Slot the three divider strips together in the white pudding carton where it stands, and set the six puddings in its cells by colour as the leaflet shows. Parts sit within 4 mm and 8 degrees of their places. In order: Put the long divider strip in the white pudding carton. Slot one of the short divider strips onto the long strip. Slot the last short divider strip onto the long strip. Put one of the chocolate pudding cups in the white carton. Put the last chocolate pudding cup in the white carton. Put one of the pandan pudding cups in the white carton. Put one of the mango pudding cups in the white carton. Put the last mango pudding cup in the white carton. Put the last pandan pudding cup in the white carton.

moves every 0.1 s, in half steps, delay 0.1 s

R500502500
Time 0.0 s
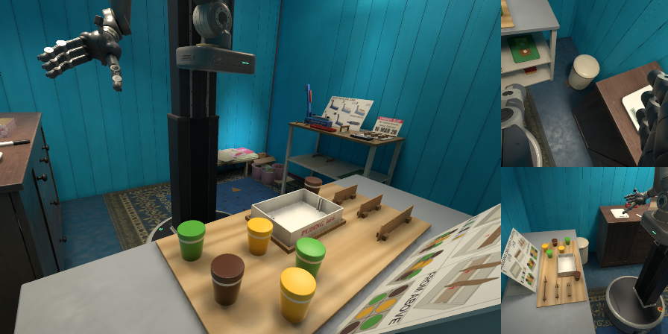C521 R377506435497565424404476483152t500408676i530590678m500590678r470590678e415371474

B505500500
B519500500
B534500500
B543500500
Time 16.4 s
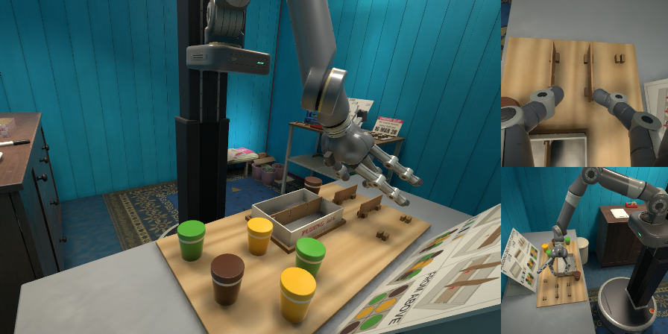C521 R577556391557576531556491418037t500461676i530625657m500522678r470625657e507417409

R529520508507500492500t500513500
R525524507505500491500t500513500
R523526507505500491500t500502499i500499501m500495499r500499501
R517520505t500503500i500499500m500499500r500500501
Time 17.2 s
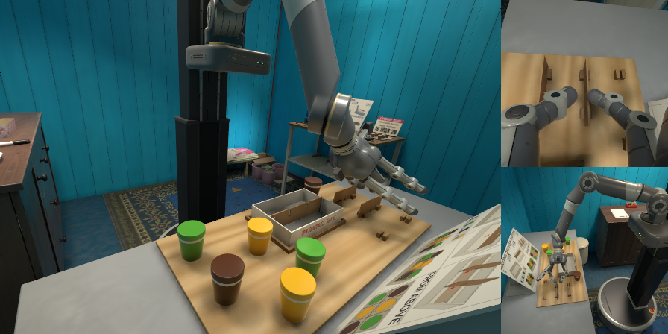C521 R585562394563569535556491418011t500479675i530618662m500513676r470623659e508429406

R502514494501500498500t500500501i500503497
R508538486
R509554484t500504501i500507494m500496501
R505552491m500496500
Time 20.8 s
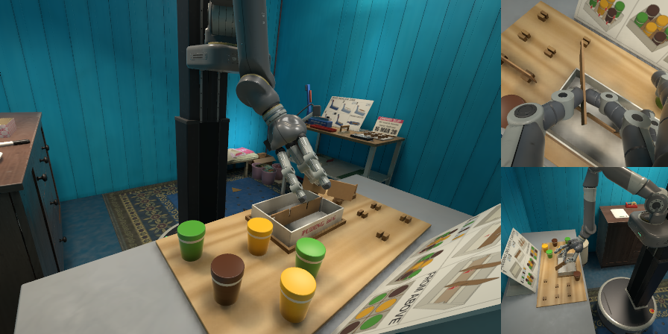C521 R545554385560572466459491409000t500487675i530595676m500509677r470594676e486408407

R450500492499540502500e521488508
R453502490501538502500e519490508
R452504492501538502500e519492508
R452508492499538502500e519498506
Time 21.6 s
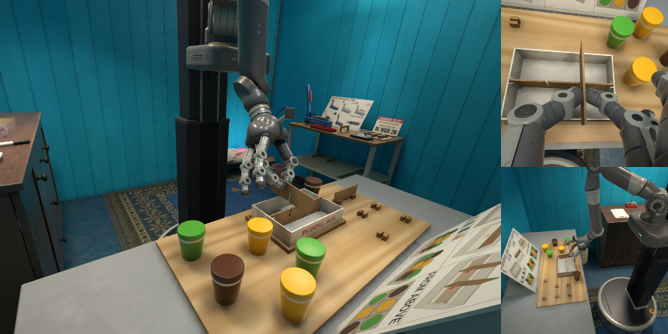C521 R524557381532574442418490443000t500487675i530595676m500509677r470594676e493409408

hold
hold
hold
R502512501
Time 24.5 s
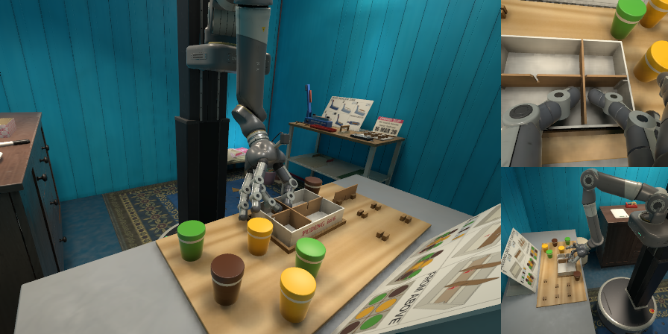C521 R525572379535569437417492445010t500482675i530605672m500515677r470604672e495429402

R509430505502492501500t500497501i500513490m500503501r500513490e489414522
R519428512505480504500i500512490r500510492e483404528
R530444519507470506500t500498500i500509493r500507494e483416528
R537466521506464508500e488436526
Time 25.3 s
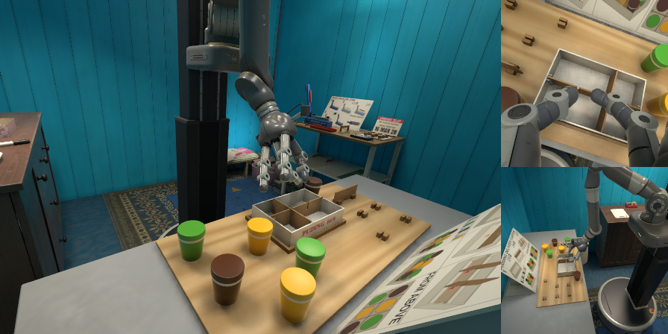C521 R537555387549577458444491418016t500479676i530625657m500518678r470624657e492406410

R539506524505462510500
R541508523504462509500e499490504
R541508523504462509500e495492503
R539508524503464511500e497494503
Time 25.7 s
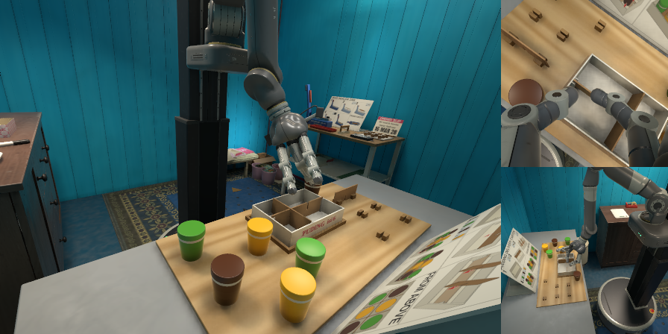C521 R546556393553581475471490405016t500479676i530624657m500518678r470624657e494404411

R539506524503464511500e499496502
R541506524501462511500e498500499
R543508525501462511500e493504496
R541508524501464511500e488510492
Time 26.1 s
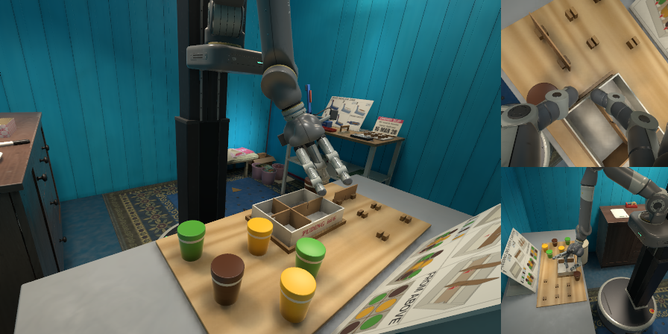C521 R555558399550586491500490401016t500479676i530624657m500518678r470624657e494404411

R541508524499464510500e481516488
R543508525497462510500
R543508525497462510500
R541506524497464510500
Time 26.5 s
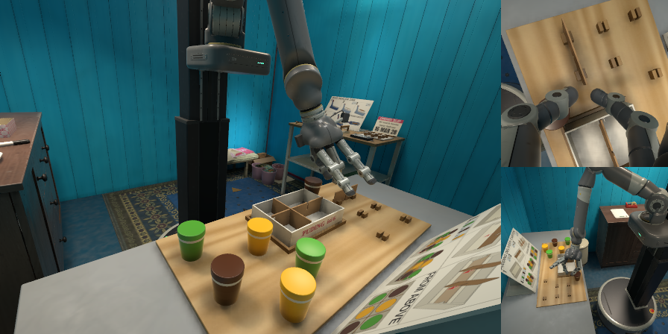C521 R564559404544590503529489405016t500479676i530624657m500518678r470624657e492408408

R541506524495464509500e479544479
R542508527493464508500e500534487
R540508526495466509500e511532491
R525506516496478505500
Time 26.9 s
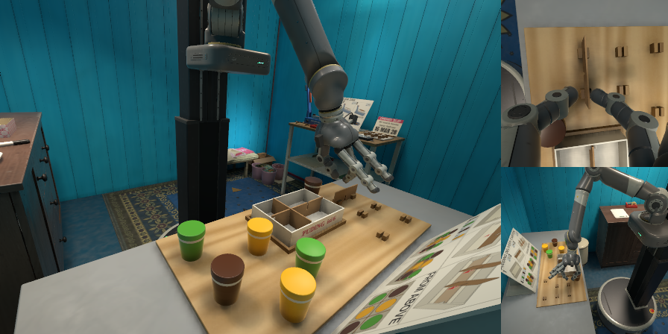C521 R573561410535593511554489417016t500479676i530624657m500518678r470624657e487418403

hold
hold
hold
R507526492
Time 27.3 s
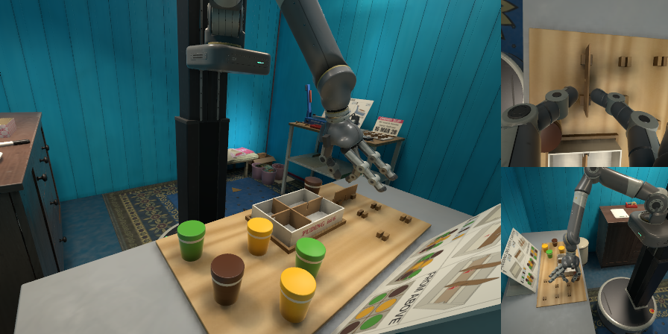C521 R575561411533593512560489421016t500479676i530624657m500518678r470624657e489421403

R513550483t500504500m500495500
R510556488t500505500
R504544495t500505500m500495500
R500524500t500502499m500496498r500499501
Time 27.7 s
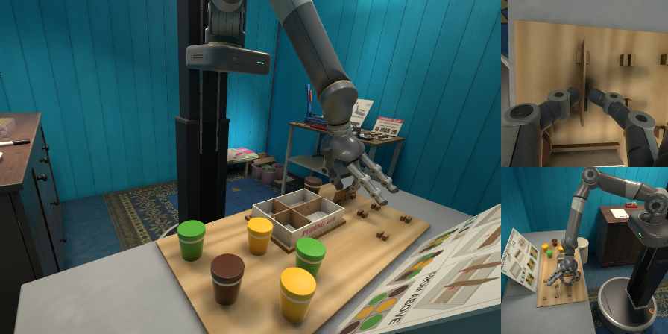C521 R577570409533593513560489421009t500483676i530624657m500515678r470624657e491429401

Rt500505498i500497502m500491497r500495505
Rt500501500i500500499m500499500r500501500
Ri500501499m500502501
R500502500m500499500r500502498
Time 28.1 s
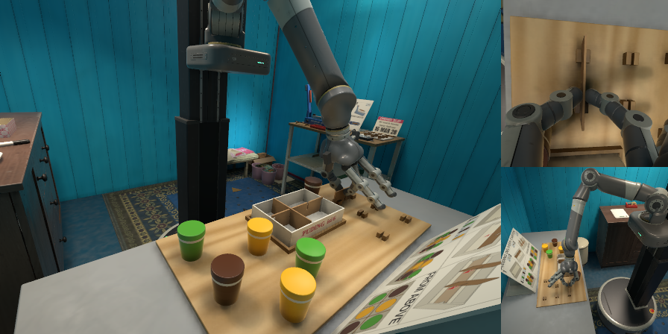C521 R577572409533593512560489420002t500485675i530623658m500510677r470624658e492431401

Rt500504499i500497503m500494498r500498502
Rt500503500i500501500m500497500r500501499
Rt500500501i500501499m500501500
Rt500502499i500499501m500497499r500501499
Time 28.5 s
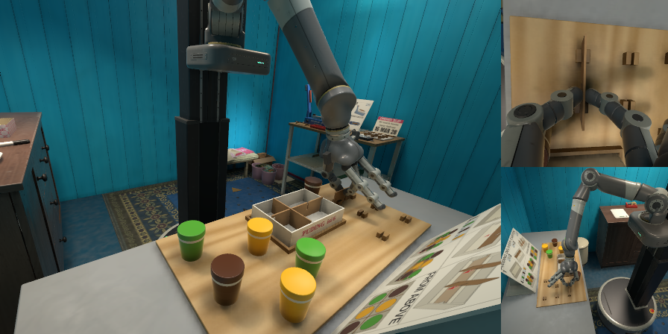C521 R577572409534593512560489420000t500486676i530624657m500510678r470623659e492431401

Rt500505497i500495504m500492496r500497502
Rt500506497i500492506m500489496r500493506
Ri500492507r500492506
R498498499500502500500t500506498i500494504r500494505
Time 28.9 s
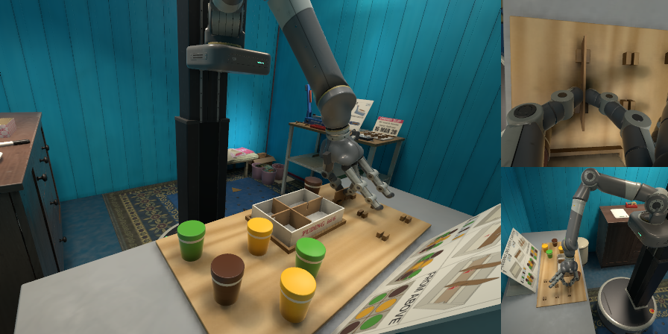C521 R577572409534593512560489420000t500487675i530614666m500508677r470616665e492431401

R493478496500508500500i500497502r500495504
R487458494500516500500i500495503r500494504
R478460489499526502500i500493504r500496502e519420527
R472476488499532502500e547416539
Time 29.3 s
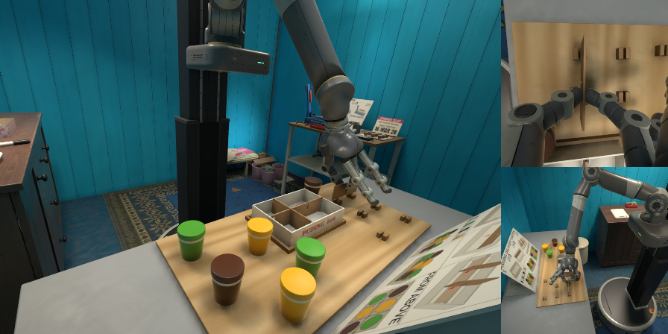C521 R575565408535593509552489415000t500487675i530608670m500508677r470607671e492424402

R470486487499536502500i500495503m500491496e565420548
R469486487499536502500i500495503
R469484487499536502500e574436561
R469482485499538502500e560446557
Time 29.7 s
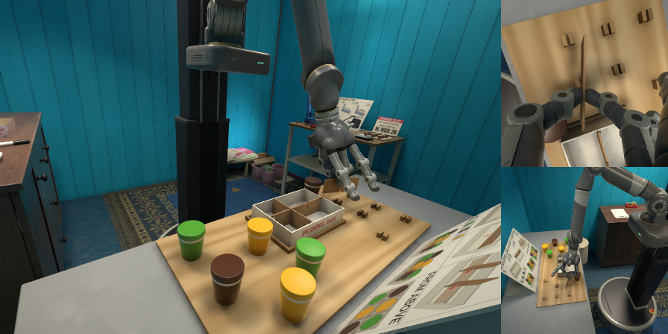C521 R568561404535594499528489404000t500487675i530601674m500508677r470602674e506407413

R468484482499538504500e550458550
R470484483499536504500e541464545
R471486485499536502500
R471484485499536502500
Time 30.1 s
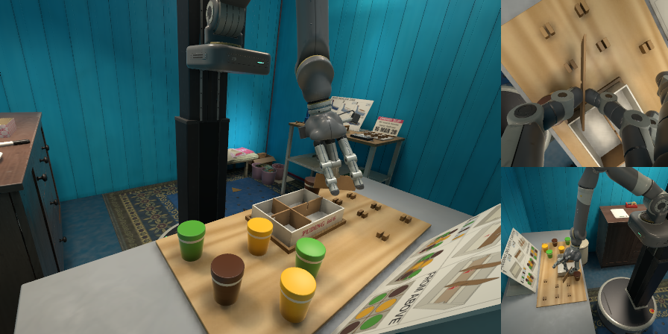C521 R561557400532594490499489401000t500487675i530600675m500508677r470602674e517398423

R469484485499536504500
R469484485499536504500
R471486485501536502500
R469486485501536502500
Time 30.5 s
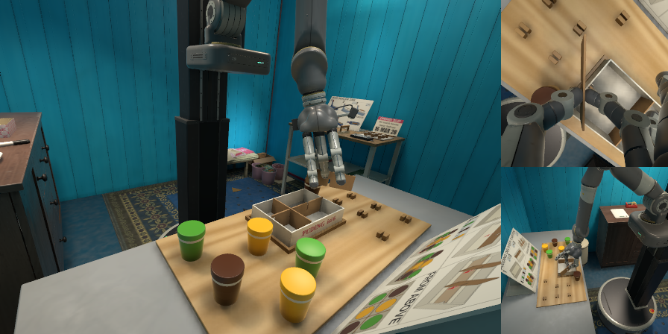C521 R554553397526595481472489405000t500487675i530600675m500508677r470602674e522394431

R467486484499536502500e517480534
R471486485499536502500e523482536
R473488486501536502500e520486531
R472492483501536504500
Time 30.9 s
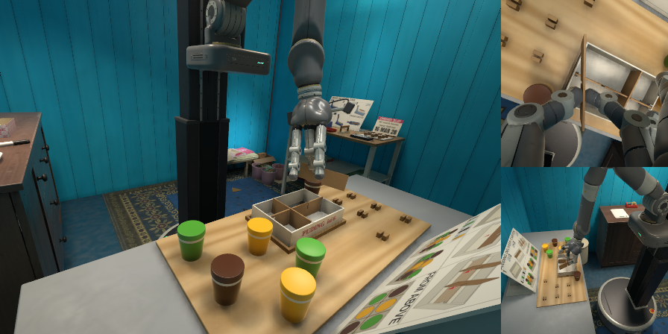C521 R548549393519595476446490416000t500487675i530600675m500508677r470602674e525390436

R470500483501536504500
R472510483499536502500e523508515
R475536486499530502500e539530509
R482554491499524502500e548548501
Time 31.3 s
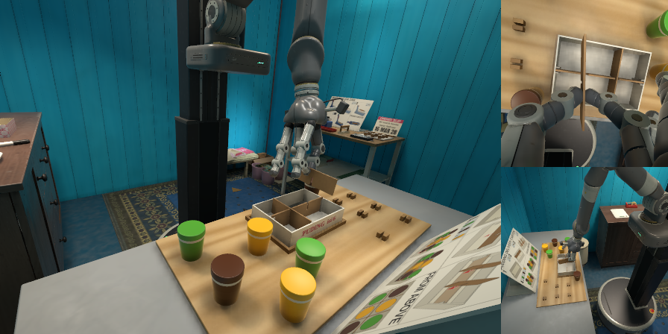C521 R541550389511596472426489434000t500487675i530600675m500508677r470602674e529391440

R490540493e533534501
R497514497500504500500e513510506
R498502501e502498507
Re499496504
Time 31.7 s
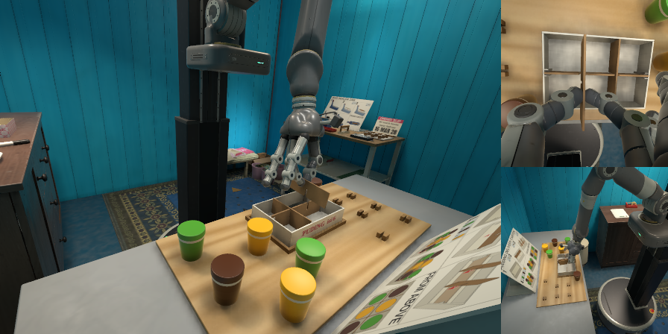C521 R539557388508596472421489440000t500487675i530600675m500508677r470602674e536398439

hold
hold
R500512500
R501520498501502498500
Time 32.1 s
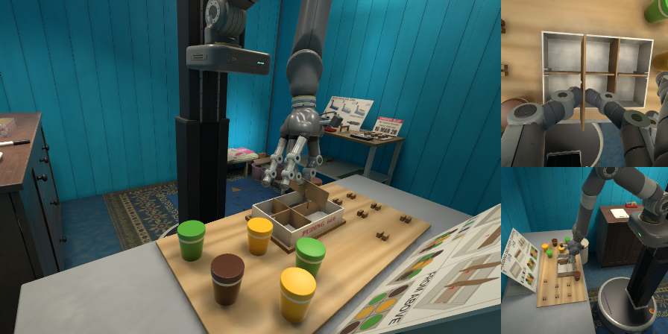C521 R539557388508596472421489440000t500487675i530600675m500508677r470602674e536398440

R506518493
R510512488501502498500
R507510490
R505512491
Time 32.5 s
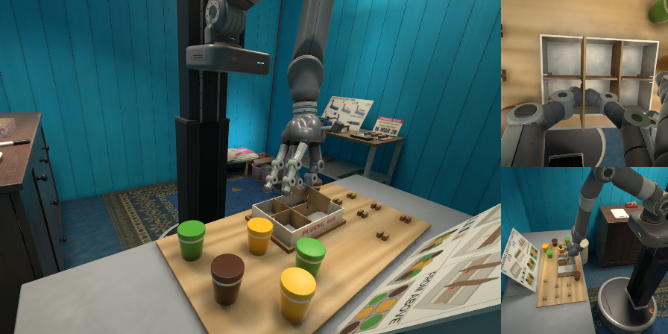C521 R540560387508596472420490441000t500487675i530600675m500508677r470602674e537401438

R504518495497500497500
R499524502493500496500e529522515
R498528506491500495500e536530519
R497532503493500494500e541538523
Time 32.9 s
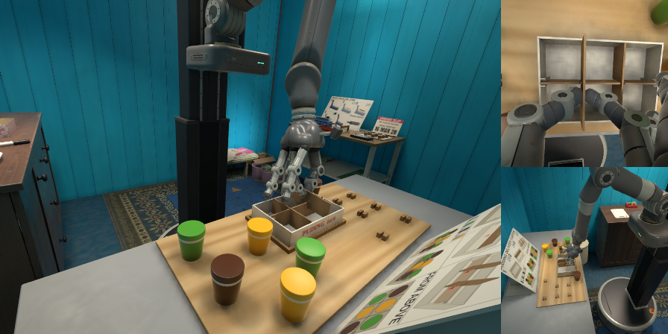C521 R541564386510595470419490442000t500487675i530600675m500508677r470602674e540405438

R498536501495500496500e533538514
R498534501e518530503
R499522502e510516503
Re503502503
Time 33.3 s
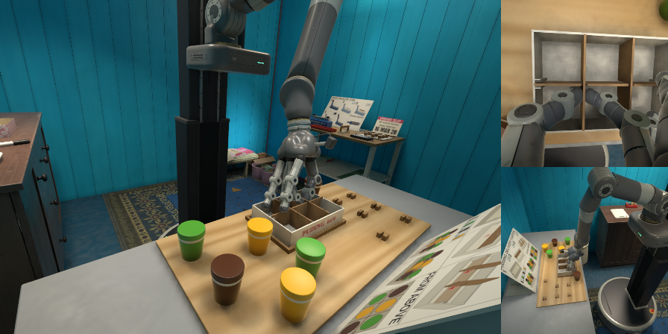C521 R540571386512594467419490442000t500487675i530600675m500508677r470602674e546414440

hold
hold
Rt500505498m500493497r500505497
Rt500502499m500498499r500502499
Rt500499500m500501500r500501500
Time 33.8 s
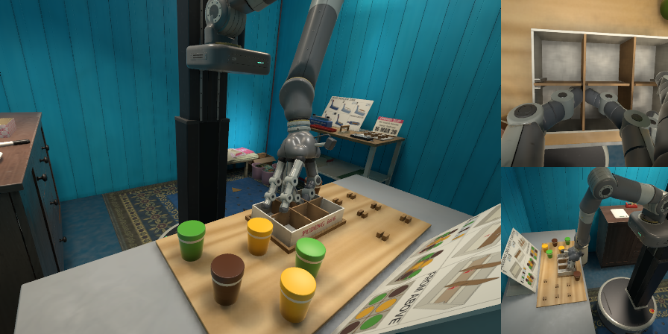C521 R540571387512593467419490442000t500487675i530600675m500508677r470602674e547415440

Rt500498500m500502500r500499500
Rt500496500m500503500
Rt500496500m500503500r500497502
Ri500507496m500504500r500504498
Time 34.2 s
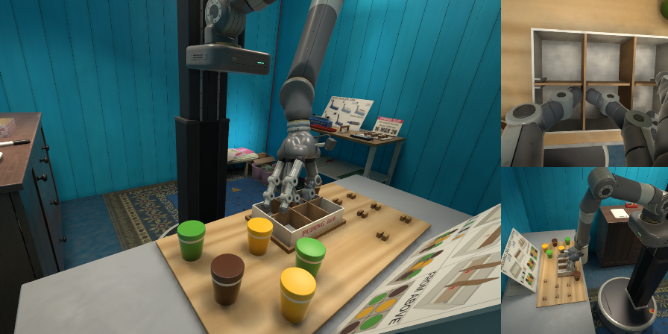C521 R540571387512594467419490442003t500485675i530600675m500511677r470601674e547415440

Ri500514491m500504500r500515490
R500496500t500499500i500518487r500515489
R503466505499500498500i500516488m500502501r500510493
R506436514495502494500t500495501i500511491m500506501r500512490
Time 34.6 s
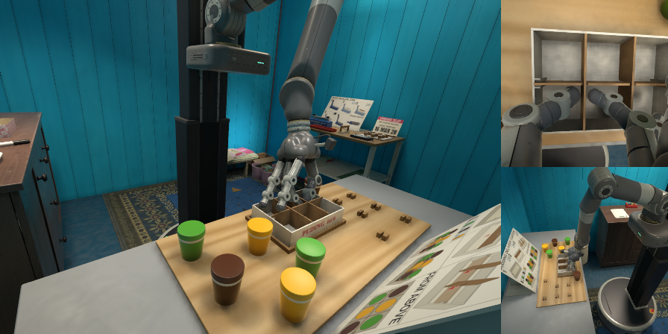C521 R540571387512593467419490442010t500482675i530612667m500515677r470611668e547414440

R513432533489506488500t500487501i500507494m500514501
R523444550484510483500t500479500i500504497m500521500
R529466558479512479500t500479500m500520500r500508493
R526484560477514481500r500506494
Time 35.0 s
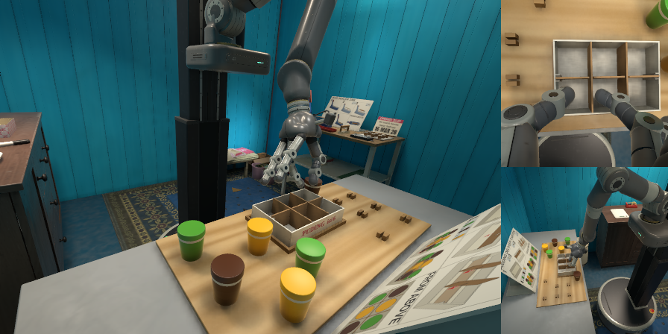C521 R543557393519590460416493446034t500471676i530624657m500528678r470618663e550405454

R518494547481512486500e560544616
R512500531486508490500r500504496e555556618
R510504524488506492500r500503497e549572631
R510504524488504492500r500503497e542586648
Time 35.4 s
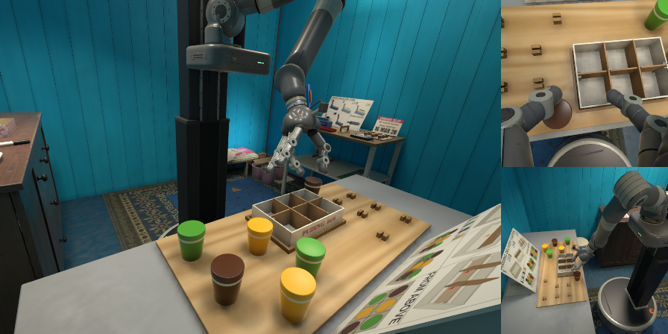C521 R547554403524581447411496454060t500457676i530625657m500541678r470620661e563413478

R511502526488504492500e527598662
R509506526490506493500r500503497e509610669
R510510522490506493500r500506495e488622669
R511512520489506495500
